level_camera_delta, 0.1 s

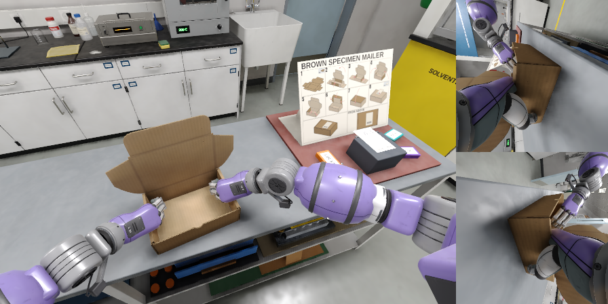R -10 535 368, -24 69 69, -89 12 -43, 5, tips 12 42 123, 20 63 123, 4 61 124, -12 62 121. L -222 530 276, -25 68 69, -92 4 -38, 5, tips 13 -40 122, 21 -60 122, 4 -60 122, -12 -66 121. Base. Head -17 46. Camera 560, 0 72 70, 100 0 0

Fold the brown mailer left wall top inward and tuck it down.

R500513498503499500495t505519492i500496499m500497499r500499500 L503503502505507497495t506469483i500505498m500502499r500504499 B500500500 E500500
